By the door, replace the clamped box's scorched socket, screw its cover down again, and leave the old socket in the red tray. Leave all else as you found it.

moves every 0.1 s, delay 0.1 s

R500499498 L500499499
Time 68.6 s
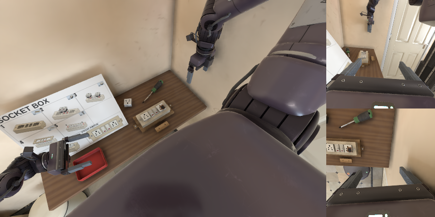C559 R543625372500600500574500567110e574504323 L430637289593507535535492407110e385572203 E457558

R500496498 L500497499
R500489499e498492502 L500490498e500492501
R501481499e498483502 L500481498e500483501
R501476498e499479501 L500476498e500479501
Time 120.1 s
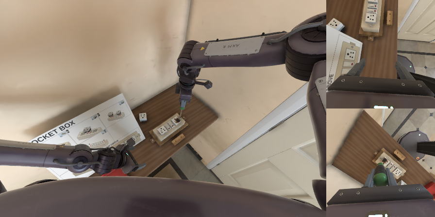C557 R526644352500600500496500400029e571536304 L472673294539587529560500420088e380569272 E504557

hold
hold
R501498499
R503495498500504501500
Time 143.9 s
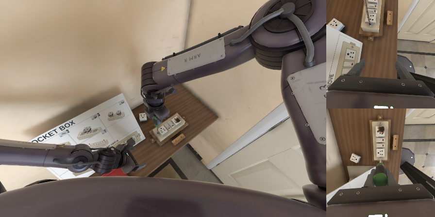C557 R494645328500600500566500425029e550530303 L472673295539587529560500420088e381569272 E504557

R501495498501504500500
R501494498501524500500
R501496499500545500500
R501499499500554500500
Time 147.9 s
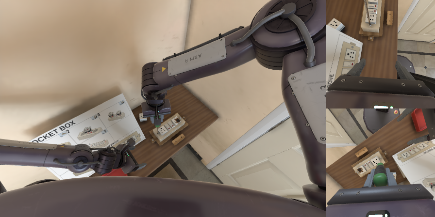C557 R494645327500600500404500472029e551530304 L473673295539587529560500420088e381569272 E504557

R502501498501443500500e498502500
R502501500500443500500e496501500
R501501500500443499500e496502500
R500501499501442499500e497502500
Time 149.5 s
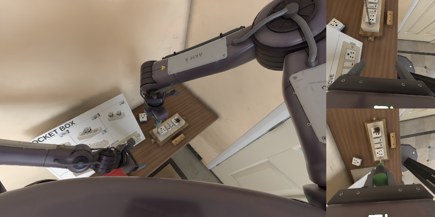C557 R494643327500600500546500411029e551530303 L472673294539587529560500420088e381569272 E504557

R502499499500556500500
R501499498500556500500
R500499498500556500500
R500499498500556500500
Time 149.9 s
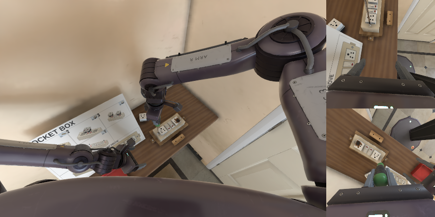C557 R494643327500600500463500407029e557538305 L472673294539587529560500420088e381569272 E504557

R501500499500556500500
R501500499500556500500
R501499499500556500500e502507501
R501499499500557500500e500498501
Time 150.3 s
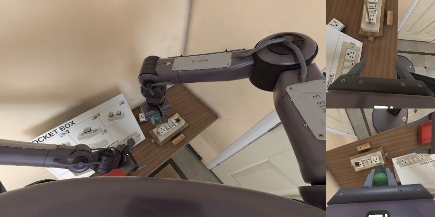C557 R494644327500600500406500467029e559546306 L472673294539587529560500420088e381569272 E504557

R501499499500556500500e500498501
R501499498500556500500e498499500
R501499498500556500500e499503500
R500499498500556500500e500500501
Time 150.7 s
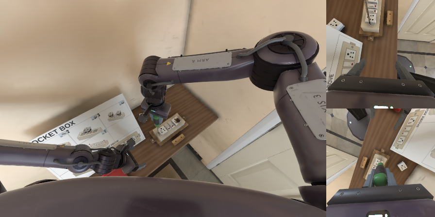C557 R494643327500600500413500549029e559546306 L472673294539587529560500420088e381569272 E504557

R501500498500557500500e500500501
R501499499500556500500e498501500
R501499499500556500500e498501500
R500499499500557500500e499501501
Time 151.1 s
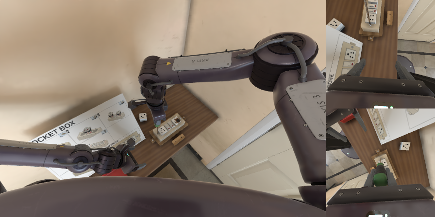C557 R494643327500600500480500598029e559546306 L472673294539587529560500420088e381569272 E504557

R502499498500556501500e499499500 Le501500501
R502499498500556501500e499498499
R501499499500553500500e497500500
R501502498500533500500
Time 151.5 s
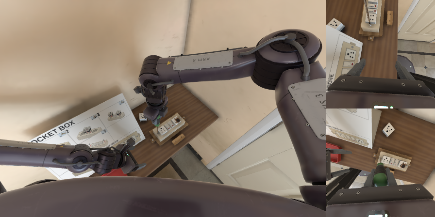C557 R494643327500600500561500579029e560545306 L472672294539587529560500420088e380568272 E504557

R500505499500507500500
R501505499500478500500
R501501499500455500500e492485499
R501501499500445500500
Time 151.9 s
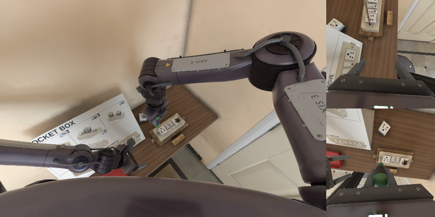C557 R494645327500600500557500582029e559546306 L472673294539587529560500420088e381569272 E504557

R501501497501443500500
R501501497501443500500
R501501499500442500500
R501501499500443500500
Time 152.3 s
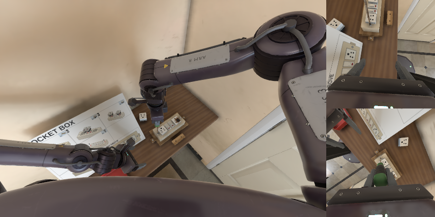C557 R494644327500600501476499597029e556538306 L472672294539587529560500420088e380569272 E504557

R501501498500443500500
R501501499500443500500
R502501499500443500500
R502501497501443500500e494495499
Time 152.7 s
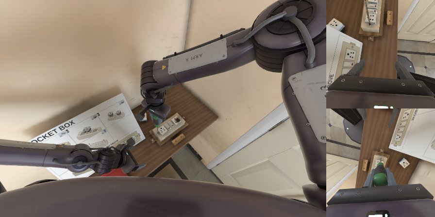C557 R494644328500600500411500545029e552531304 L472672295539587529560500420088e380569272 E504557

R502501497501443500500e496499500
R502501499500443500500e496501500
R502501499500443500500e499505501
R501501499500443499500e498504501
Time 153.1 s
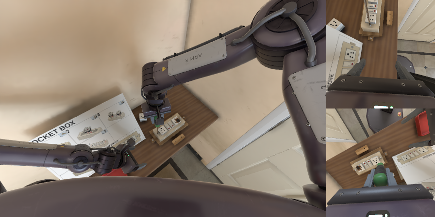C557 R494645327499600500408499462029e551529303 L473673294539587529560500420088e381569272 E504557

R501501499500443499500e497502500
R502501499500443500500e497501500
R502501498501443500500e499501500
R502501498501443500500e497501500
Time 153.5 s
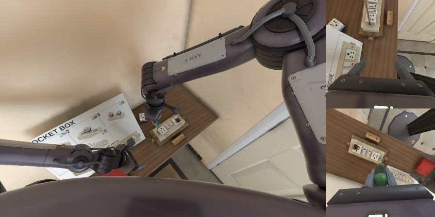C557 R494645327499600500468500405029e551530303 L472673294539587529560500420088e381569272 E504557

R502501500500443500500e499504501
R501501500500443499500e498504501
R502501499501447500500e497501500
R502501498501467500500e498501500
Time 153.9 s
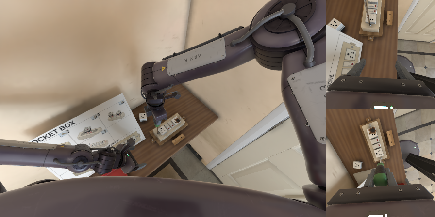C557 R494645327500600500550500414029e551530304 L472673295539587529560500420088e381569272 E504557

R502501498501488500500
hold
hold
R501498499
R502494500500504500500
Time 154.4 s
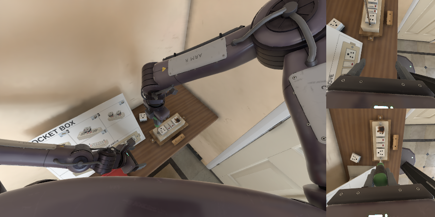C557 R494644327499600501566501425029e551529303 L472673294539587529560500420088e381569272 E504557

R501494500500524500500
R500497498500545500500
R501499498500554500500
R501499499500556500500
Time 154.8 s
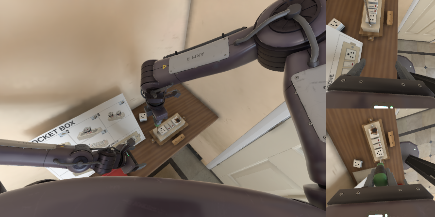C557 R494643327500600500536501407029e553532304 L472673294539587529560500420088e381569272 E504557

R501500499500557500500
R501500499500556500500
R502499498500556501500
R502499498500556501500
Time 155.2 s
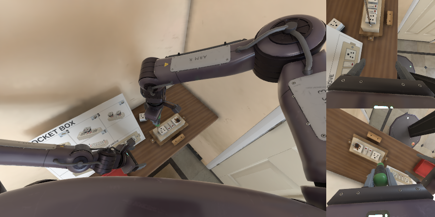C557 R494643327500600500453500411029e557540306 L472673294539587529560500420088e381569272 E504557

R501499498500556500500
R501499498500556500500e499506500
R501499499500557500500e497497500
R500499499500556500500e497500500
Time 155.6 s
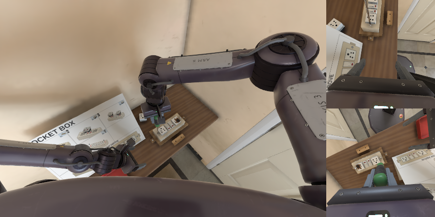C557 R494643327500600500403500477029e560546306 L472673294539587529560500420088e380569272 E504557

R500500498500556500500e497501500
R501500498500556500500e498503500
R502498499500556501500e498499499
R502499499500557501500e500499500
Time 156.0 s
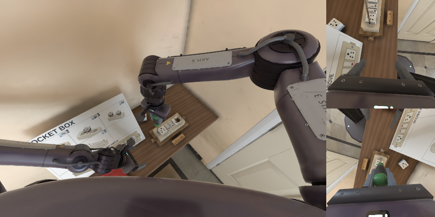C557 R494643327500600500419500558029e559546306 L472672294539587529560500420088e380569272 E504557

R501499498500557500500e500501501
R500499498500556500500e497502500
R500499499500556500500e497502500
R500499499500556500500e497500500
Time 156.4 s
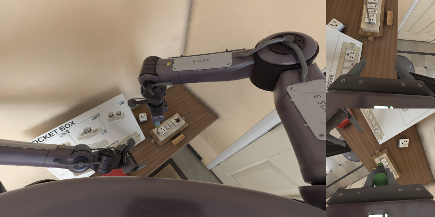C557 R494643327500600501491499600029e559546306 L472673294539587529560500420088e380569272 E504557

R502499498500556501500e500497500
R502500498500552501500e499499500 Le500500500
R501503499500533500500
R501506499500508500500
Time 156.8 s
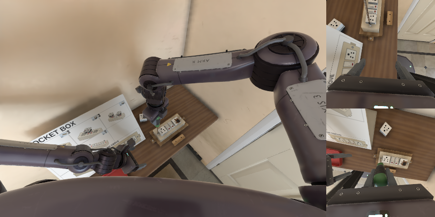C557 R494644327500600501567500574029e560546306 L473673294539587529560500420088e381569272 E504557

R500503499500478500500
R501501499500455500500e492486499
R501501499500445500500e493486499
R501501499500443500500
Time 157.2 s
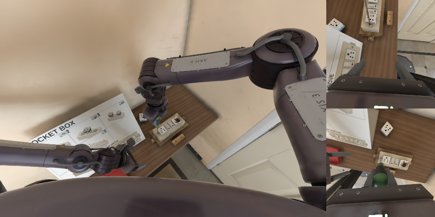C557 R494644327500600500548500588029e558543306 L472673294539587529560500420088e380569272 E504557

R501501499500442500500
R501501499500442500500
R501501497501443500500
R501501497501443500500e488482496
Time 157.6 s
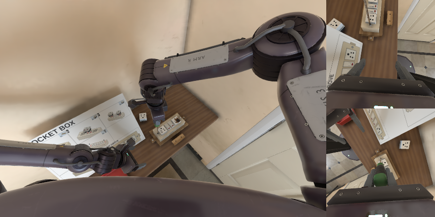C557 R494644328500600500465500594029e555537305 L472673295539587529560500420088e380569272 E504557

R501501498500443500500
R502501498500443500500
R502501499500443500500e496497499
R502501499500443500500e497501500
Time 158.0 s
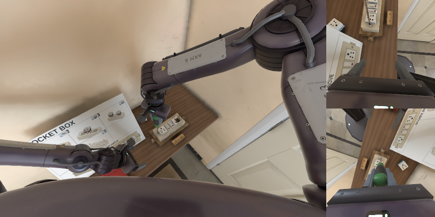C557 R494644327500600500406500535029e551530304 L472673294539587529560500420088e380569272 E504557

R502501499500443500500e497501500
R502501499500443500500e500504501
R502501498501443500500e499504501
R502501498501443500500e497501500
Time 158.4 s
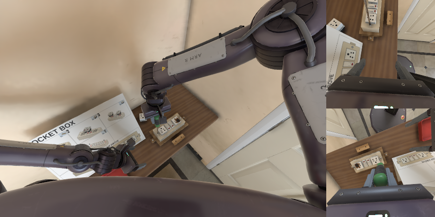C557 R494644328499600500412499452029e551530304 L472673294539587529560500420088e381569272 E504557

R501501499500444499500e496502500
R501501499500444499500e497502500
R502501500500443500500e499501500
R502501500500443500500e499503501
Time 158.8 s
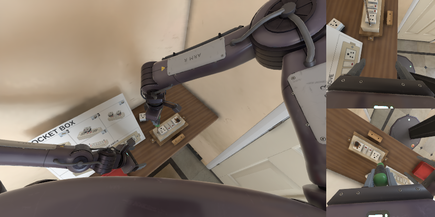C557 R494644327500600500479500402029e550529303 L472673294539587529560500420088e380569272 E504557

R502501498501443500500e499504501
R502501498501447500500e498501500
R502501498501467500500
R502501500500488500500
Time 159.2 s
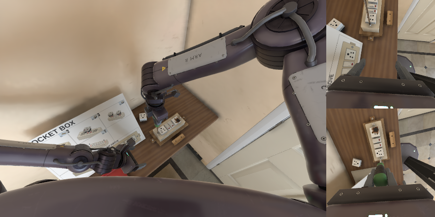C557 R494644327499600500558500419029e551529303 L472673294539587529560500420088e380569272 E504557

hold
hold
R501497499
R500494498501504499500
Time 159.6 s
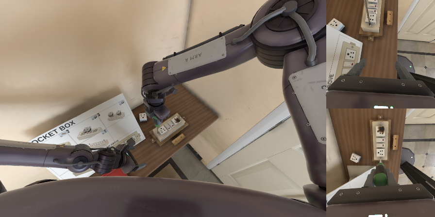C557 R494644328499600499567500425029e550529303 L472673294539587529560500420088e381569272 E504557

R501495498501524500500
R501498499500545500500
R501499498500555500500
R501499499500556500500
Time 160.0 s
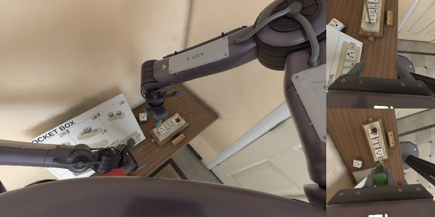C557 R494643327500600500537500407029e553531304 L472673294539587529560500420088e381569272 E504557

R503499499500556501500
R503499499500556501500
R501499498500556500500
R500499498500556500500
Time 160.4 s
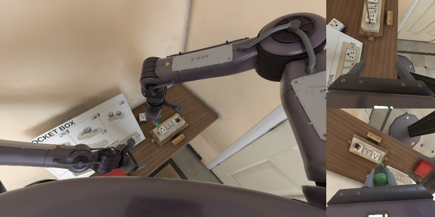C557 R494643327499600500454500411029e558539305 L472673294539587529560500420088e380569272 E504557

R500499498500556500500
R501499499500557500500e502508501
R501499499500556500500e498501500
R500500499500556500500e499500501
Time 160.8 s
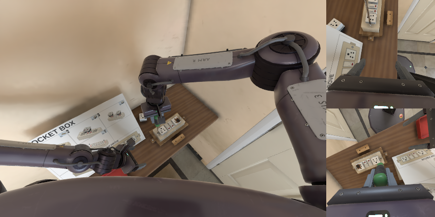C557 R494643327500600500403500477029e560546306 L472673294539587529560500420088e380569272 E504557

R500500498500556500500e499499501
R501499498500556500500e498500500
R501499498500557500500e498501500
R501499499500557500500e501501501
